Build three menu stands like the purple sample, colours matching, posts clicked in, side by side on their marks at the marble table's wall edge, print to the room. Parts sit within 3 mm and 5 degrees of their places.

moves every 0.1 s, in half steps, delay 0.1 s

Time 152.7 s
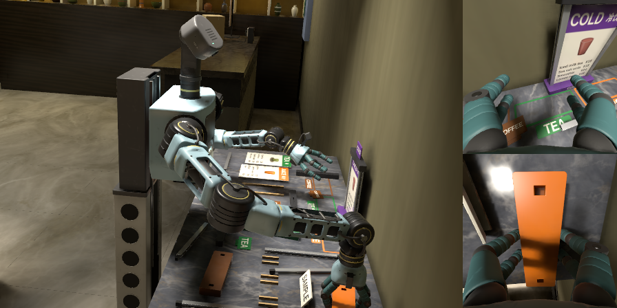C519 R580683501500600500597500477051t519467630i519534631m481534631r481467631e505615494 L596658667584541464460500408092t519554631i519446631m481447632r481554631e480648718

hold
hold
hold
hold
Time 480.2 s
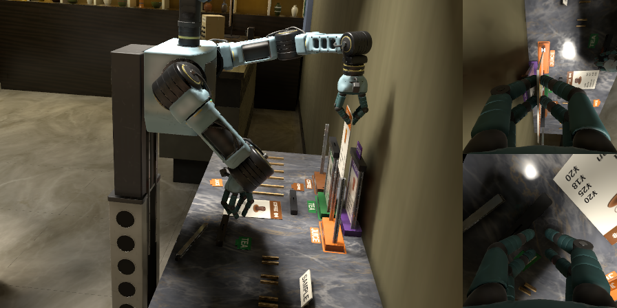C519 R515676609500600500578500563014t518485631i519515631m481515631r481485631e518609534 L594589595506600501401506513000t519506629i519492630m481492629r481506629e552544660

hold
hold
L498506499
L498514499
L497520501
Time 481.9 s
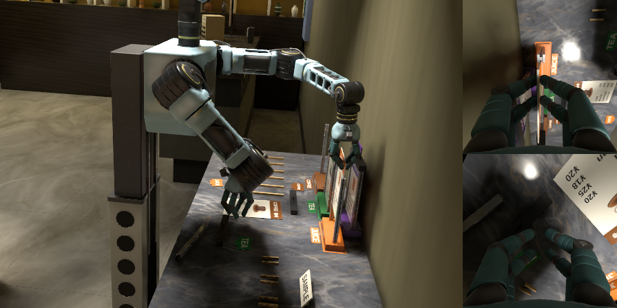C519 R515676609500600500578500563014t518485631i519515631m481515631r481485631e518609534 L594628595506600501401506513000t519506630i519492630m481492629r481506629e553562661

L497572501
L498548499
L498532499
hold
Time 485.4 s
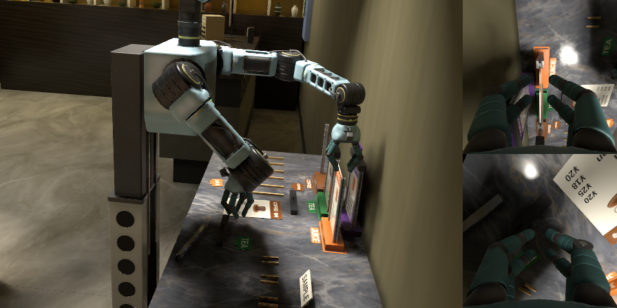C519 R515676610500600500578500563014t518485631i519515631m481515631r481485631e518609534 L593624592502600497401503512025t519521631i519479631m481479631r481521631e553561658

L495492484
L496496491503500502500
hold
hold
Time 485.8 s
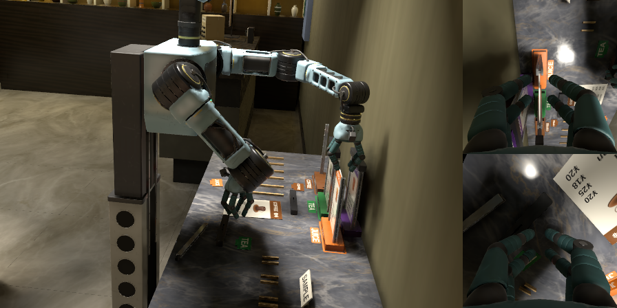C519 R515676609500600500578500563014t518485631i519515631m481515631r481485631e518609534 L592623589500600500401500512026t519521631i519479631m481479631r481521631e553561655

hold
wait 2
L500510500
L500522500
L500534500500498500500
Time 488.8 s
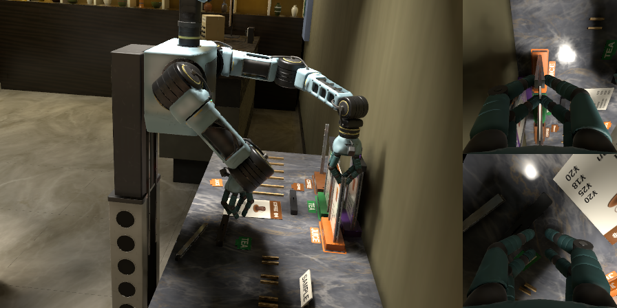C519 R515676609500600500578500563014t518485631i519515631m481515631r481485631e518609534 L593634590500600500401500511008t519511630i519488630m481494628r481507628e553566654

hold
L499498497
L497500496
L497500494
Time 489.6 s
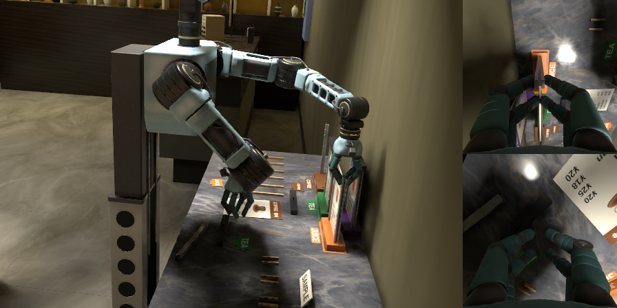C519 R515676610500600500578500563014t518485631i519515631m481515631r481485631e518609534 L593634589500600500401500511009t519512630i519487630m481493629r481508629e553566652

Lt500501500i500499500m500499500r500501500
Lt500503500i500497500m500497500r500503500
Lt500505500i500495500m500495500r500505500
Lt500508500i500492500m500489501r500510501
Li500494500m500489501r500510501
Lm500492502r500508502
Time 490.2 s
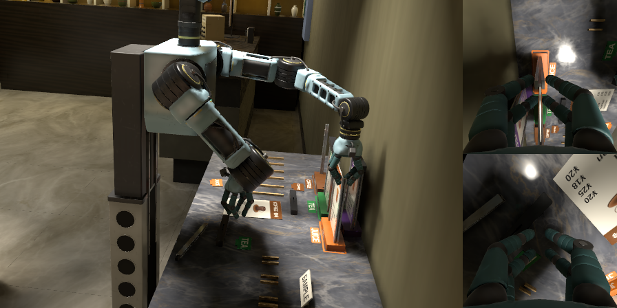C519 R515676609500600500578500563014t518485631i519515631m481515631r481485631e518609534 L593634588500600500401500511022t519519631i519481631m481486629r481515629e553566652

L497496501t500501500i500499500m500495501
L497490501
L497480501
L497468501
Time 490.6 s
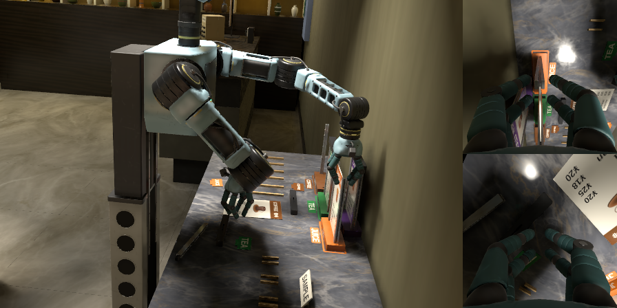C519 R515676609500600500578500563014t518485631i519515631m481515631r481485631e518609534 L593634588500600500401500511026t519521631i519479631m481480631r481520631e553566652

L497456501
L497448498
L497448498
L497460498
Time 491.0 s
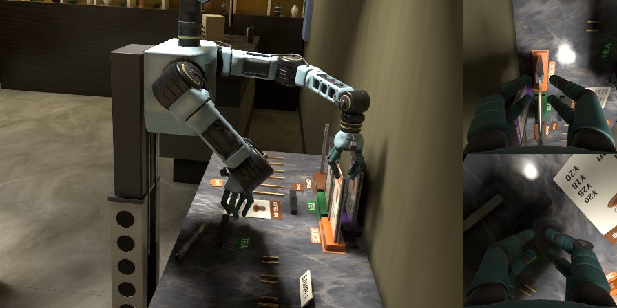C519 R515676609500600500578500563014t518485631i519515631m481515631r481485631e518609534 L593627588500600500401500511026t519521631i519479631m481479631r481521631e553563653

L498474499
L497486501
hold
hold
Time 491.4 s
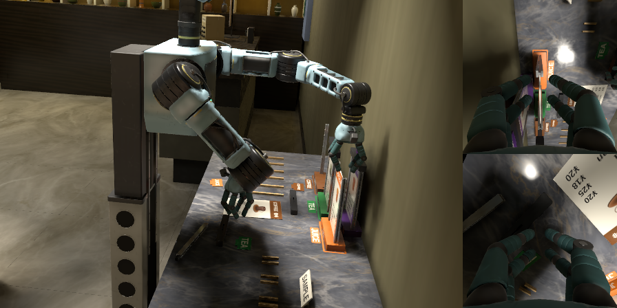C519 R515676609500600500578500563014t518485631i519515631m481515631r481485631e518609534 L593623588500600500401500511026t519521631i519479631m481479631r481521631e553561653

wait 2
L497498501501498498500
hold
L497498501500496500500
L497498501
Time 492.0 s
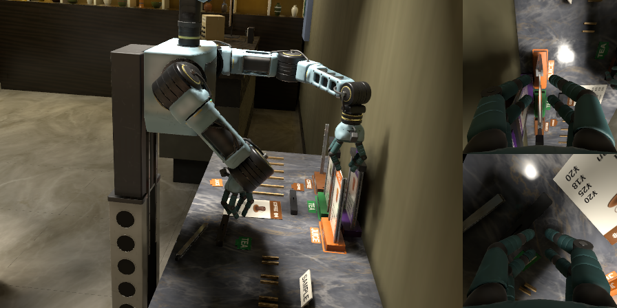C519 R515676609500600500578500563014t518485631i519515631m481515631r481485631e518609534 L593623588500600500401500511026t519521631i519479631m481479631r481521631e553561654

hold
hold
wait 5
L499510502
L500522500499498497500
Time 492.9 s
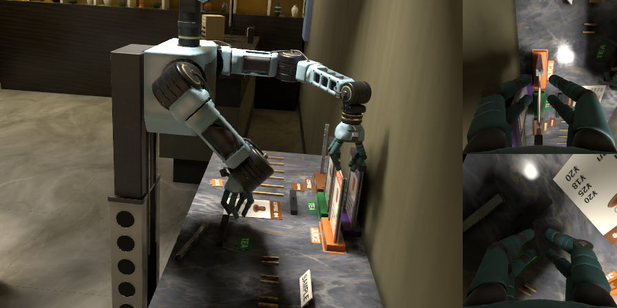C519 R515676609500600500578500563014t518485631i519515631m481515631r481485631e518609534 L593623589500600500400500509026t519521631i519479631m481479631r481521631e553561654

L500534500
L498538499
L498538499
L497534501
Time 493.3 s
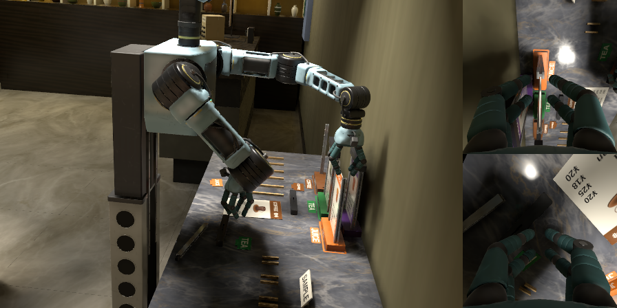C519 R515676609500600500578500563014t518485631i519515631m481515631r481485631e518609534 L594628588501600500400501509026t519521631i519479631m481479631r481521631e553564653

L497532501
L497530501
hold
L497512501
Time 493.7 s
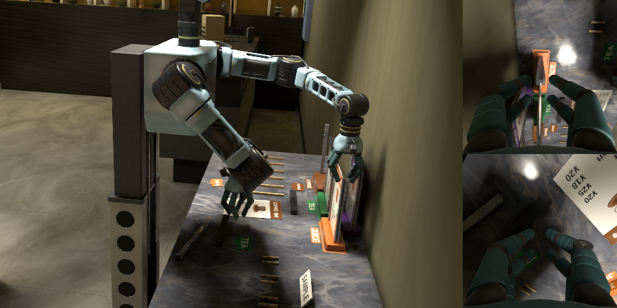C519 R515676609500600500578500563014t518485631i519515631m481515631r481485631e518609534 L594633589501600500400501509026t519521631i519479631m481479631r481521631e553566653

hold
Lt500495500i500505500m500505500r500495500
Lt500490500i500510500m500510500
L498498499r500495500
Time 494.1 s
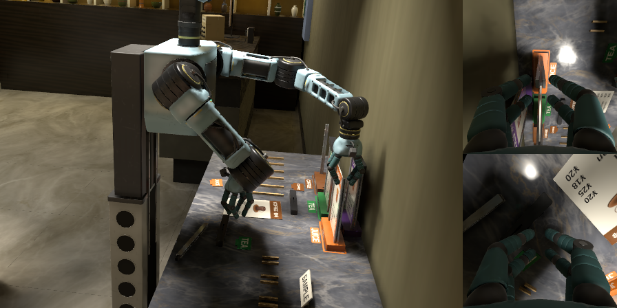C519 R515676609500600500578500563014t518485631i519515631m481515631r481485631e518609534 L594634589501600500400501509022t519519631i519481631m481481631r481519631e553566653

Lt500496500i500504500m500504500r500495500
L498498499t500502500m500503500r500495500
Lt500496498i500506498m500505498r500495498
Lt500487495i500518493m500517493r500484493
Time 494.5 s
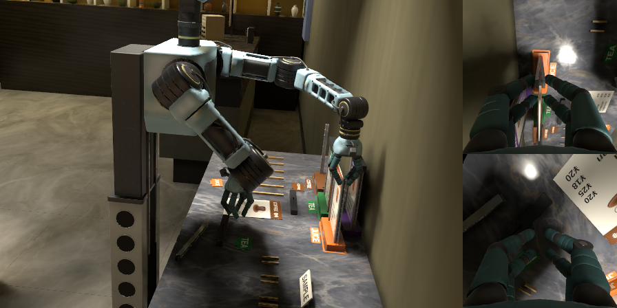C519 R515676609500600500578500563014t518485631i519515631m481515631r481485631e518609534 L594634589501600500400501509013t519515631i519486631m481488631r481513631e553566653

Lt500480491i500527485m500526485r500475486
Lt500479490i500529483m500524485r500476486
L499496502m500522486
L498494503m500521487r500478487
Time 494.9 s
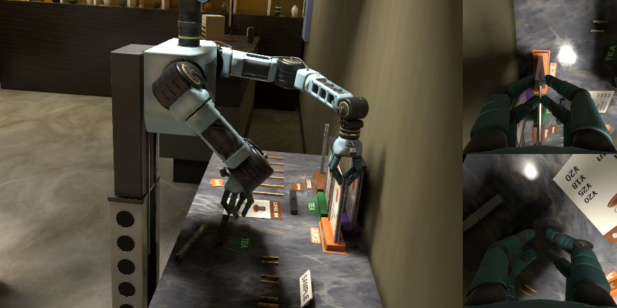C519 R515676609500600500578500563014t518485631i519515631m481515631r481485631e518609534 L594634589501600500400501509008t519512630i519488630m481495628r481508629e553566653

L499492506
Lr500479487
L495492504
L492494502
hold
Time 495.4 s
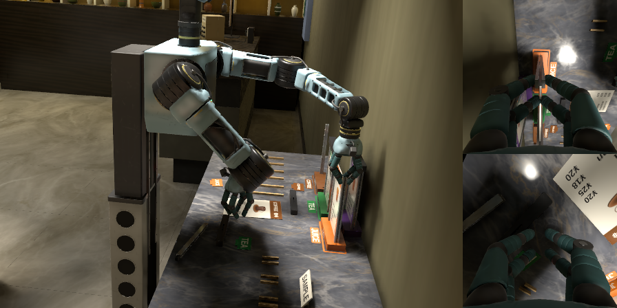C519 R515676609500600500578500563014t518485631i519515631m481515631r481485631e518609534 L594634589501600500400501509008t519512630i519488630m481494628r481508629e553566654

hold
L497498498
L496500495
L497502494
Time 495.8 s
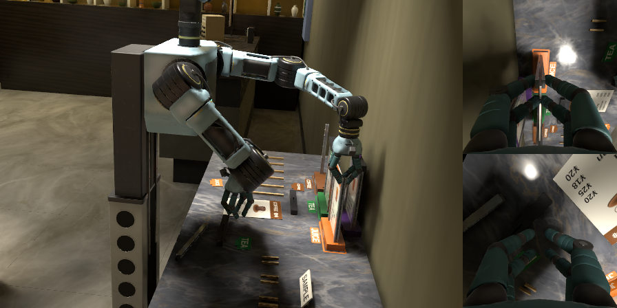C519 R515676609500600500578500563014t518485631i519515631m481515631r481485631e518609534 L593634589501600500400501509008t519512630i519488630m481494628r481508629e553566654

L497502494
Lt499481490i500528483m500520487r500480488
Lt500486493i500522488m500515491r500485491
Lt500495498i500508497m500505498r500495498
Lt500501500i500499500m500499500r500501500
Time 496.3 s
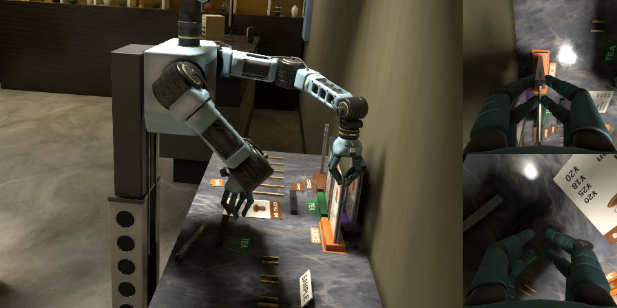C519 R515676610500600500578500563014t518485631i519515631m481515631r481485631e518609534 L593634588501600500400501509009t519513630i519488631m481494629r481508629e553566653

Lt500503500i500497500m500497500r500503500
Lt500505500i500495500m500495500r500505500
Lt500508500i500492500m500488501r500510501
Lt500506501m500489502r500509502
Lt500503501i500496501r500507502
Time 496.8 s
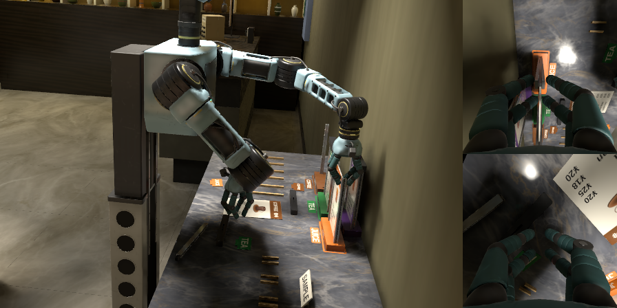C519 R515676609500600500578500563014t518485631i519515631m481515631r481485631e518609534 L593634588501600500400501509022t519520630i519482631m481486629r481515629e553566653

L497498501i500499500m500495501r500504501
L497490501
L496480500
L496466500
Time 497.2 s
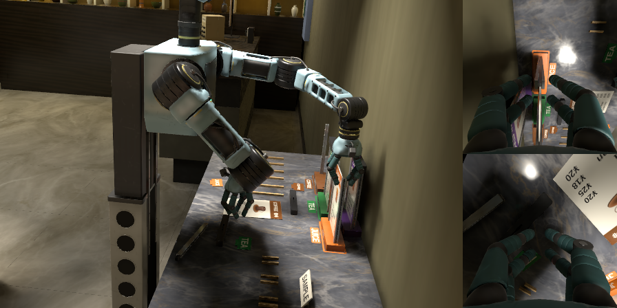C519 R515676609500600500578500563014t518485631i519515631m481515631r481485631e518609534 L593634588501600500400501509026t519521631i519479631m481480631r481520631e553566653

L496456500
L498450499
L498450499
L497460501
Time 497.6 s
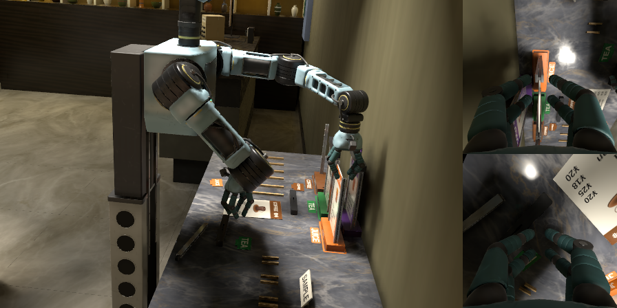C519 R515676609500600500578500563014t518485631i519515631m481515631r481485631e518609534 L593628588501600500400501509025t519521631i519479631m481479631r481520631e553563654

L497472501
hold
hold
hold
